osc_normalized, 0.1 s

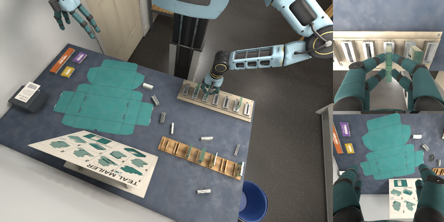R 333 -340 410, 0 0 -100, 0 100 0, 112, tips 19 -66 131, 19 66 131, -19 66 131, -19 -66 131. L 203 215 105, -4 1 -100, -1 -100 -1, 6, tips 19 11 130, 19 -11 130, -19 -10 131, -19 12 130. Base. Camera 736 155 830, -41 -14 -90, -35 94 2

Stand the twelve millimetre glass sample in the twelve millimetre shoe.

[0.000, 0.000, 0.000, 0.000, 0.000, 0.000, -1.00, 0.000, 0.000, 0.000, 0.000, 0.000, 0.000, 0.000, 0.000, 0.000, 0.000, 0.000, 0.000, 0.004, 0.000, -0.007, 0.000, 0.000, 0.000, 1.00, 0.000, 0.000, 0.000, 0.000, 0.000, 0.000, 0.000, 0.000, 0.000, 0.000, 0.000, 0.000, 0.000, 0.000, 0.000]
